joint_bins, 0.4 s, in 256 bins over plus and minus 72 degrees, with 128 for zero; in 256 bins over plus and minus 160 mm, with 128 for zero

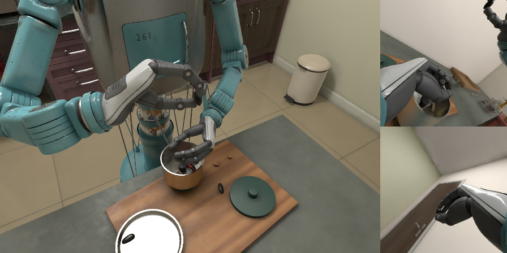R joints 45 36 -24 98 131 -45 -69, 530 -97 378, 31 87 -39, 7 39 92, 12, tips 16 34 125, 23 61 125, 6 61 125. L joints 18 16 -46 100 48 -13 57, 442 -91 137, -1 -99 -12, -100 1 0, 21, tips 15 -27 124, 24 -63 126, 6 -64 126. Torso joints 312. Base. Camera 818 -258 633, -62 34 -70, 47 88 0

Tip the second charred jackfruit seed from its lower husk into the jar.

128 128 128 128 128 128 128 0 128 128 128 128 128 128 128 128 128 123 117 140 138 96 90 132 16 128 128 128 128 128 128 128 128 128 128 128 128 128
